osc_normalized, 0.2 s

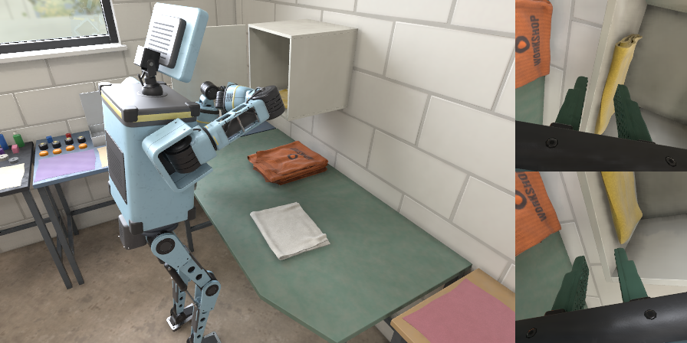R 512 19 401, 93 -9 -37, 36 -4 93, 30. L 529 179 402, 93 -10 -36, 36 -5 93, 31. Base. Camera -317 -1140 950, 48 70 -52, 82 -57 -1

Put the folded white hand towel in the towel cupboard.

[0.000, 0.000, 0.000, 0.000, 0.000, 0.000, 0.45, 0.000, 0.000, 0.000, 0.000, 0.000, 0.000, 0.45, -0.010, -0.029, 0.003]
